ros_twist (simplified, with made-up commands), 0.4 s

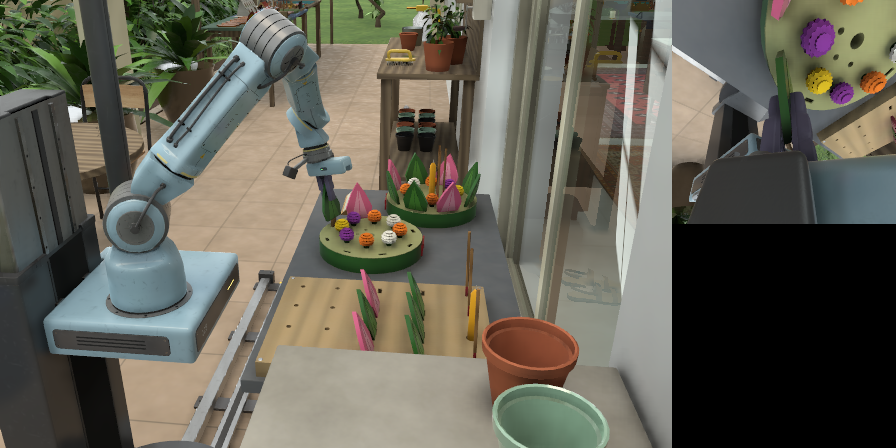R 369 354 85, 23 -11 -97, 87 -42 25, 6. Base. Camera 576 -1049 629, -12 91 -40, 99 13 -1

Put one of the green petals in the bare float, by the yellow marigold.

twist: {linear: {x: 0.001, y: 0.001, z: -0.050}, angular: {x: 0.00, y: 0.00, z: 0.00}}
gripper: {position: 0.008}
cmd_vel: {linear: {x: 0.000, y: 0.000}, angular: {z: 0.000}}
